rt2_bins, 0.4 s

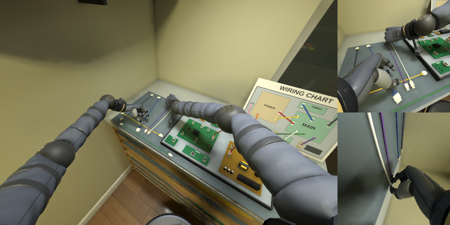R 799 -129 30, 60 -53 -60, 66 75 1, 0, tips 13 40 123, 22 60 128, 6 43 66, -9 40 59, -21 40 53. L 638 75 62, -39 -44 -81, -75 66 -1, 14, tips 15 -26 125, 15 -67 125, 6 -44 74, -10 -40 66, -22 -39 60. Base. Camera 129 -8 626, 70 -8 -71, -11 -99 0

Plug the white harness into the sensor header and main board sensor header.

0 123 131 140 133 132 125 255 129 128 128 128 127 128 128 129 127 127 129 126 128 129 127 128 128 128 128 128 128 218 128 128 128 128 128 128 128 128 128 128 128 128 128 128 128 128 128 128
